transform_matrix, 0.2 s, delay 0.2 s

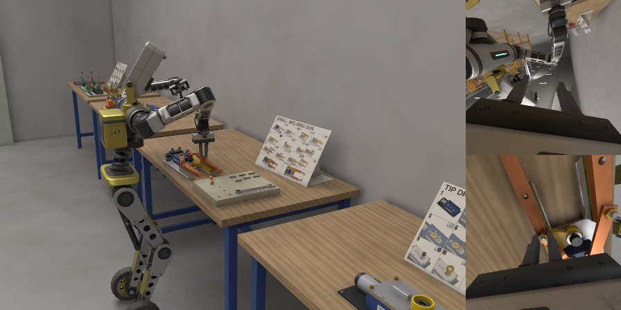R 390 -50 937, 0 0 -100, -100 2 0, 16. L 354 216 1244, -20 -98 -6, 88 -21 43, 56. Base. Camera -375 -2223 1664, 38 88 -30, 92 -39 0
right matrix: -0.025 -1.000 0.002 0.390 -1.000 0.025 0.001 -0.050 -0.001 -0.002 -1.000 0.937; gripper: 0.016
left matrix: 0.430 0.880 -0.199 0.354 -0.029 -0.207 -0.978 0.216 -0.902 0.427 -0.064 1.244; gripper: 0.056
base: 0.000 0.000 0.000

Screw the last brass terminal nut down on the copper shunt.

right matrix: 0.444 -0.896 0.002 0.390 -0.896 -0.444 0.002 -0.050 -0.001 -0.003 -1.000 0.937; gripper: 0.031
left matrix: 0.431 0.880 -0.198 0.354 -0.029 -0.206 -0.978 0.216 -0.902 0.427 -0.064 1.244
